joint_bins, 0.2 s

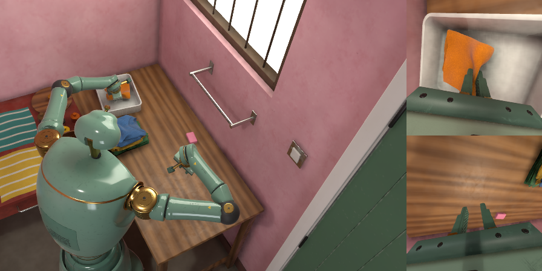R joints 113 70 -90 138 -119 94 -130, 419 -230 183, 24 18 -95, 13 97 21, 28. L joints 107 39 -120 65 -116 59 -20, 706 388 46, 41 20 -89, -55 -72 -42, 9. Torso joints 220. Base. Camera -496 -676 1672, 59 25 -77, 51 -85 12

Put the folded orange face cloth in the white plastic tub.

128 128 128 128 128 128 128 66 124 126 130 124 135 129 122 11 128 128 128 128
